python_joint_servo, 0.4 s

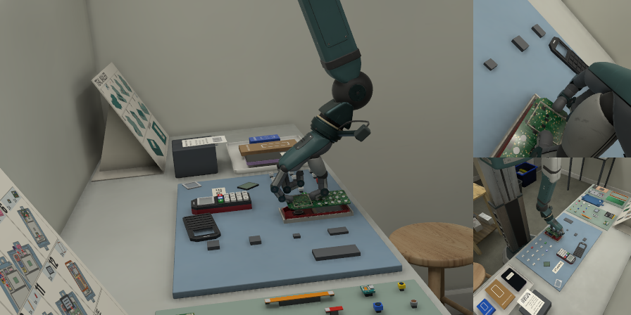R joints -8 90 108 -55 -2, 434 65 840, 1 -2 -100, 99 16 0, 19, tips 17 23 107, 17 69 108, 6 45 63. Torso joints 951. Camera 462 1191 1249, 8 -96 -26, -99 -5 -9
arm.servo_j([-0.137, 1.569, 1.885, -0.961, -0.033])
arm.gripper.move(0.019)
arm.move_thumb(0.017, 0.023, 0.107)
arm.move_index(0.017, 0.069, 0.108)
arm.move_middle(0.006, 0.045, 0.063)
torso.move(0.951)

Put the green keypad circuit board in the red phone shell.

arm.servo_j([-0.115, 1.604, 1.847, -0.960, -0.044])
arm.gripper.move(0.003)
arm.move_thumb(0.017, 0.026, 0.105)
arm.move_index(0.018, 0.065, 0.106)
